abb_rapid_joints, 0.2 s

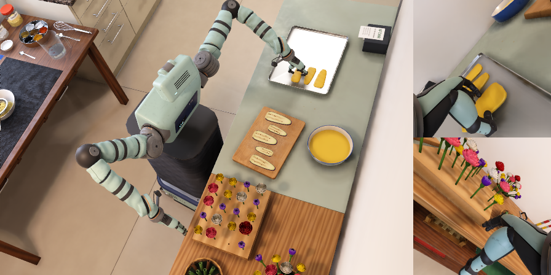R joints 43 147 -67 136 -58 10 172, 338 -451 58, -5 0 -100, 100 0 -5, 81, tips 13 -10 103, 18 89 104, 3 90 105. L joints 117 122 -124 116 84 -40 43, 444 499 11, -1 0 -100, -99 -12 1, 21, tips 14 -16 91, 14 -62 91, 5 -38 54. Torso joints 152. Base. Camera 962 -657 1672, -39 33 -86, 84 51 -18
T_ROB_R: MoveAbsJ [42.7,146.8,-67.3,136.4,-58.4,9.8,172.5], vmax, fine, tool0;
T_ROB_R: g_MoveTo 80.6;
T_ROB_R: Set_thumb [12.6,-10.3,103.3];
T_ROB_R: Set_index [17.8,89.0,104.3];
T_ROB_R: Set_middle [3.4,89.6,105.3];
T_ROB_L: MoveAbsJ [116.6,121.9,-124.5,115.6,83.9,-39.6,42.9], vmax, fine, tool0;
T_ROB_L: g_MoveTo 21.1;
T_ROB_L: Set_thumb [13.9,-16.0,90.7];
T_ROB_L: Set_index [13.7,-61.6,91.2];
T_ROB_L: Set_middle [5.3,-37.7,54.0];
Set_torso [152.1];
Set_base [0.0,0.0,0.0];

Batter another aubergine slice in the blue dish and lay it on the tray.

T_ROB_L: MoveAbsJ [116.6,121.9,-124.5,115.6,83.9,-39.5,42.9], vmax, fine, tool0;
T_ROB_L: g_MoveTo 17.2;
T_ROB_L: Set_thumb [13.8,-18.0,90.7];
T_ROB_L: Set_index [13.7,-59.6,91.2];
